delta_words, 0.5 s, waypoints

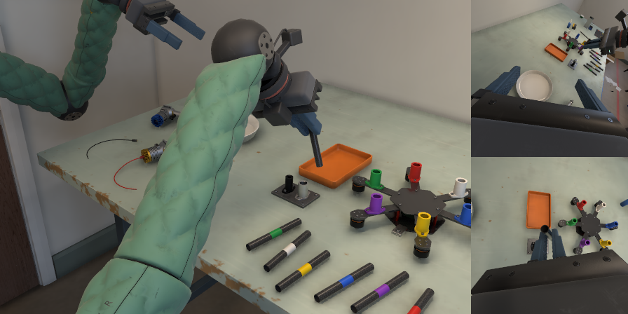R 123 373 790, 55 75 38, 80 -33 -51, 11. L -101 297 1068, 81 48 -34, -33 -11 -94, 110. Camera 511, 0 48 88, 100 1 0

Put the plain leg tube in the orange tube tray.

R right 19 down 6 away 27 tipnear 22 ccw 33 tipright 16 close 11 L right 0 tipaway 0
